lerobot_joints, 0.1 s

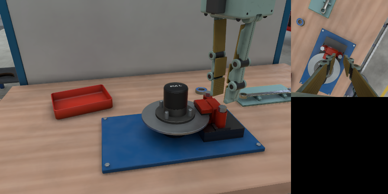R joints 44 40 97 0 43 -152, 612 -561 140, 0 0 -100, -95 -31 0, 33. Torso joints 145. Camera 144 -305 372, 89 -14 -44, -16 -99 -3
{"j1.pos": 43.9, "j2.pos": 40.1, "j3.pos": 96.7, "j4.pos": -0.1, "j5.pos": 43.1, "j6.pos": -151.6, "grip.pos": 19, "t1.pos": 144.6}

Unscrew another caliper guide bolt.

{"j1.pos": 43.4, "j2.pos": 40.6, "j3.pos": 95.0, "j4.pos": 0.1, "j5.pos": 44.8, "j6.pos": -132.3, "grip.pos": 20, "t1.pos": 144.5}
